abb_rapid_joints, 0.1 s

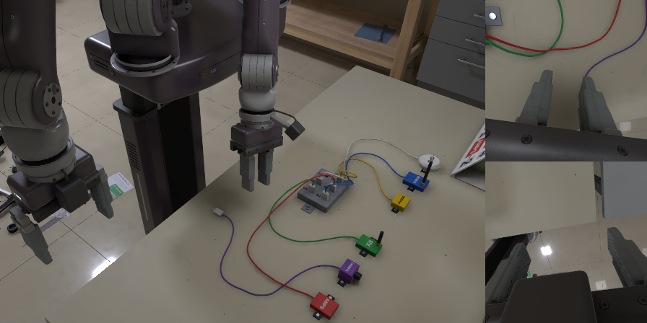R joints 60 23 15 111 0 31 -60, 239 -500 226, 0 0 -100, 0 -100 0, 94. L joints -55 11 80 61 -4 12 -133, 299 -149 95, 18 -22 -96, -23 -96 18, 33. Torso joints 840. Base. Camera 678 -667 717, -47 58 -66, 78 63 0
T_ROB_R: MoveAbsJ [60.0,22.8,14.9,110.8,-0.1,31.4,-59.9], vmax, fine, tool0;
T_ROB_R: g_MoveTo 94.0;
T_ROB_L: MoveAbsJ [-55.1,11.5,79.6,60.6,-4.3,11.7,-133.1], vmax, fine, tool0;
T_ROB_L: g_MoveTo 32.7;
Set_torso [839.8];
Set_base [0.0,0.0,0.0];

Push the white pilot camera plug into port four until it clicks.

T_ROB_R: MoveAbsJ [60.0,23.5,14.2,111.2,-0.1,31.1,-59.9], vmax, fine, tool0;
T_ROB_L: MoveAbsJ [-59.1,28.9,66.6,50.1,2.7,31.3,-131.2], vmax, fine, tool0;
Set_torso [841.7];
Set_base [-0.1,0.0,0.0];
